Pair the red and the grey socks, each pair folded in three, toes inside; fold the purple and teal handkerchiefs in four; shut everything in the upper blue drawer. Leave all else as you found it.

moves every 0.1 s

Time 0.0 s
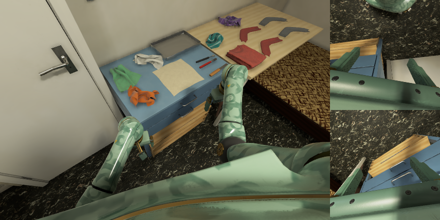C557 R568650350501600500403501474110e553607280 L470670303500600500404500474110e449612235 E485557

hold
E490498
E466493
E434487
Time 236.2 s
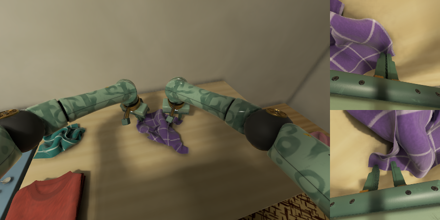C541 R515624371503596528401500511027e559562301 L473624370513595528409500540002e421560299 E500542

R500503498
R501502499
R505502501499497500500
R509502503499494500500
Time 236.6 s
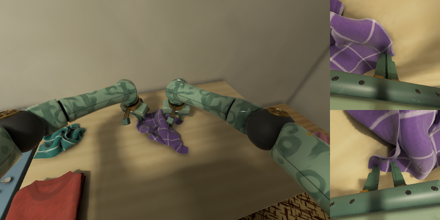C541 R515624371503596528400500509027e560561301 L473624370513595528408500540002e422561299 E500542

R511502505500493500500
R512502505500493500500
R512502505500493500500
R512502505500493500500
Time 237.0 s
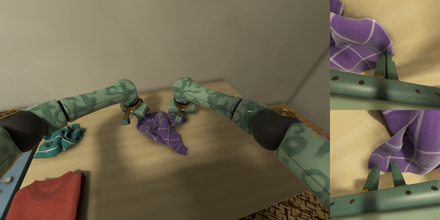C541 R520624373500596528400500498027e563562301 L473624370513595528409500540002e421561299 E500542

R512502505500493500500
R511502505500494500500
R507502503500496500500
hold
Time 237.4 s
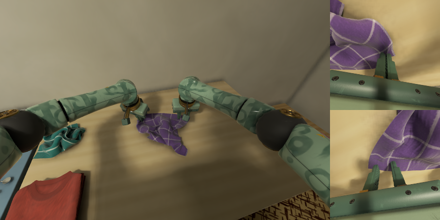C541 R524624375497596528401500490027e566562301 L473624370513595528408500540002e421561299 E500542

hold
hold
R501502500500500500496
R500502500500500500490
R499502500500500500496
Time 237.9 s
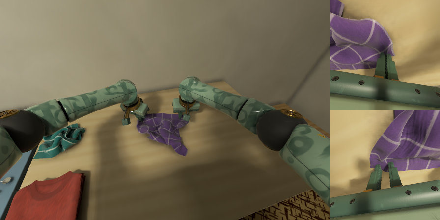C541 R524624375497596528401500489018e566562301 L473624370512595528408500540002e421561299 E500542

R498502500500500500497
R498502499
R498502499499500501496
hold
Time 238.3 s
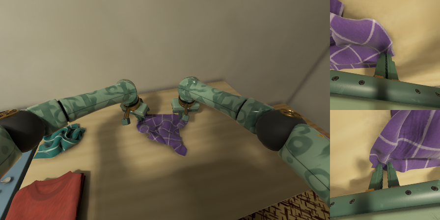C541 R523624375497596528401500490012e565562301 L473624370512595528408500540002e421561299 E500542

R498502500500500500497
hold
R498502499500500500497
R498502499
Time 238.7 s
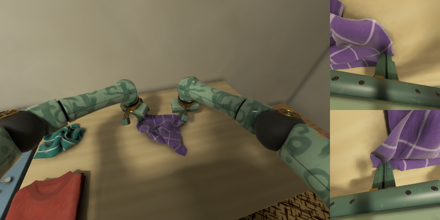C541 R522624375497596528401500490002e565562301 L473624370513595528409500540002e421561299 E500542

R498502499
hold
R498502500
hold
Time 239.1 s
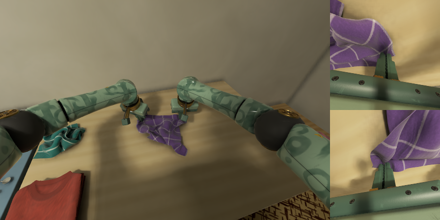C541 R522624375497596528401500490002e564562301 L473624370512595528409500540002e421561299 E500542

hold
hold
R500493497502499500500 L500493498502500500500
R500483496504499501500 L500483496504500500500
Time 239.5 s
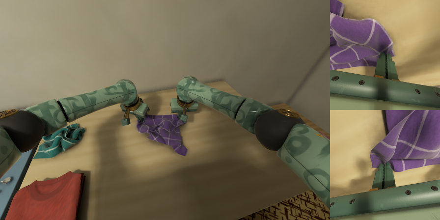C541 R522623374497596529401500489002e566562300 L473624370512595530408499540002e420560299 E500542

R501477496504500501500 L500477496504500500500
R501477495504500500500 L501477495504500501500
R501477496504500500500 L501478496504500501500e490486499
R501478497504500501500 L501478496504500500500
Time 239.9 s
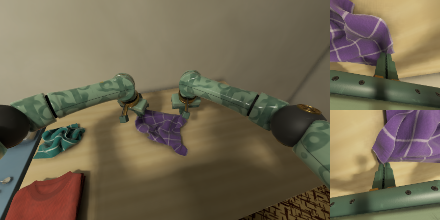C541 R522613372497593535401500489002e574558300 L474614368512592536409496540002e415555298 E500542

R501478496504500501500 L500478496504500500500
R501477496505500500500e512487500 L501478496505500501500
R501475497506500500500 L500475497506500501500
R501473498508500501500 L500472498508500501500
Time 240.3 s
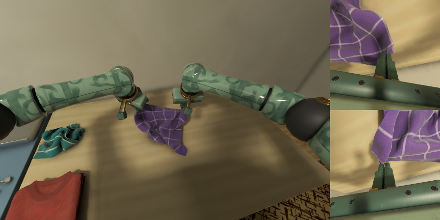C541 R522603371496590543401501490002e579553300 L474604367511589543409492540002e411550298 E500542

R500471498508500501500 L501471498508500501500
R500470499508500501500 L500471498508500501500
R500471499508500500500 L500471499509500501500
R500471498509500500500 L500472499509500500500
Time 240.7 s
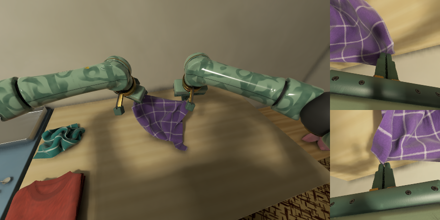C541 R522590370495584554401501490002e584548299 L474591366510583555409486538002e408545297 E500542

R500472498509500501500 L500471498508500501500
R501471498508500501500 L501471498508500501500
R501471498508500501500 L501470499509500501500
R501471499509500501500 L500471498509500501500
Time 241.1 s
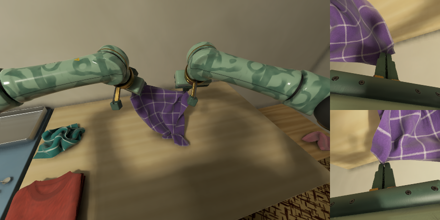C541 R523578370494576565401501490002e588544298 L474578366509575565409480536002e405541296 E500542

R500471499509500501500 L500471498509500501500
R500471498508500500500 L500471499508500501500e497486498
R500471498508500500500 L500470499508500501500
R500471499508500501500e504488498 L501471498508500501500
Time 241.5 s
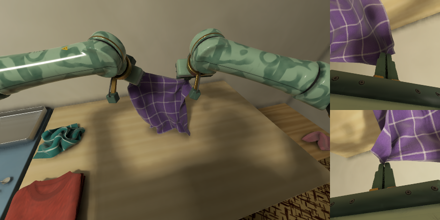C541 R523565369493567574401502490002e591540297 L474565365509567574409475533002e404535294 E500542

R500470499509500501500 L501471498509500501500
R501471498509500501500 L500471498509500501500
R501471498509500501500 L500472499509500500500
R500473499508500500500 L500472499508500501500
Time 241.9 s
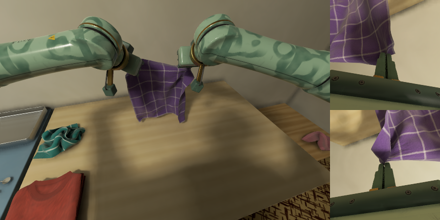C541 R523552369492556582401501490002e593536296 L474553365508556582409470530002e403531293 E500542

R500483499505500500500 L500483499505500501500
L501494499
hold
hold
